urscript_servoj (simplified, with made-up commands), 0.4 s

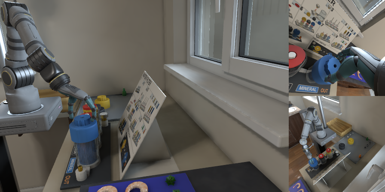R joints 35 14 -23 113 51 33 -73, 363 -326 187, -1 0 -100, 93 -36 -1, 66, tips 13 0 105, 18 79 106, 3 79 106. Torso joints 562. Base. Camera 484 -1009 449, 12 95 -29, 99 -14 -5
servoj([0.6119, 0.2373, -0.3977, 1.9777, 0.8844, 0.5710, -1.2822])
rq_move(47)
set_thumb([0.013, 0.000, 0.105])
set_index([0.018, 0.079, 0.106])
set_middle([0.003, 0.079, 0.106])
set_torso([0.562])
set_base([0.000, 0.000, 0.0000])

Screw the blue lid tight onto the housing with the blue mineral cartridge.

servoj([0.8474, 0.5852, -0.2829, 1.4699, 0.8101, 1.3494, -2.0470])
set_thumb([0.013, -0.001, 0.104])
set_index([0.018, 0.078, 0.106])
set_middle([0.003, 0.078, 0.106])
set_base([0.000, 0.000, -0.0001])
